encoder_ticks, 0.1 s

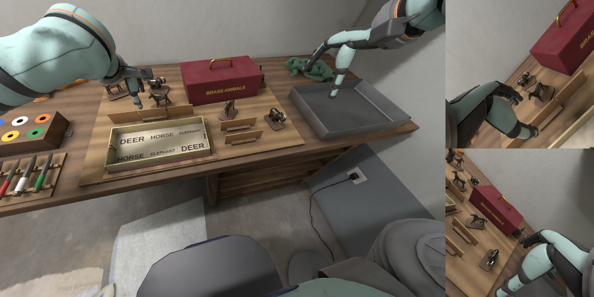R joints 79 109 -34 127 123 -91 75, 447 -317 217, 0 0 -100, 100 0 0, 81, tips 13 -10 103, 18 89 104, 3 90 105. L joints 92 53 -56 106 90 -109 104, 591 104 114, 5 0 -100, -100 0 -5, 54, tips 13 -6 105, 18 -72 106, 4 -73 105. Torso joints 152. Base. Camera 200 -22 399, 52 -18 -84, -24 -97 6
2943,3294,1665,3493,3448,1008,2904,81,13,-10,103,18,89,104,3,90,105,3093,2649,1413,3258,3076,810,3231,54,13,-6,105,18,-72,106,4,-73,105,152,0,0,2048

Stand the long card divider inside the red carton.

2943,3295,1665,3494,3448,1009,2904,81,13,-10,103,18,89,104,3,90,105,3091,2618,1406,3234,3038,822,3230,33,13,-19,105,18,-61,106,4,-61,105,152,0,0,2048
